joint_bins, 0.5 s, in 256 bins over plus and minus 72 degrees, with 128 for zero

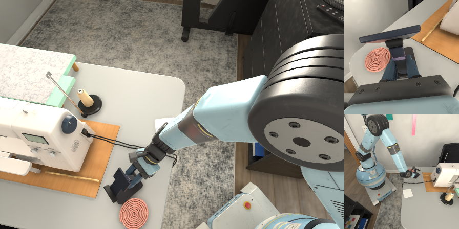R joints -20 47 1 113 -90 -50 -154, 691 382 52, -7 81 -58, 100 9 0, 28. Camera 534 314 753, 37 -27 -89, -57 -82 2

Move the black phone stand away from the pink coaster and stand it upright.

128 122 127 128 124 127 135 0
